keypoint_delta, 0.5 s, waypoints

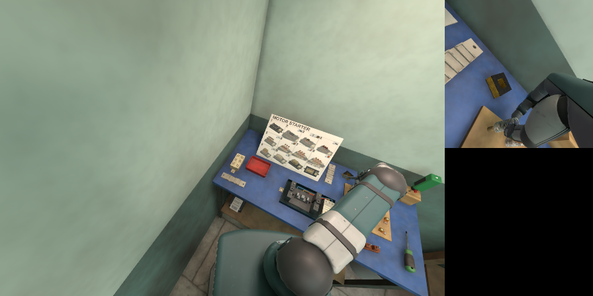R 780 885 442, 19 97 -12, 63 -2 77, 2, tips 15 35 124, 16 60 125, 6 44 66. Base. Camera 956, 0 78 63, 100 0 0

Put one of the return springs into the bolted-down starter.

R446426491504501503497501497t501510497i501491497m500500497
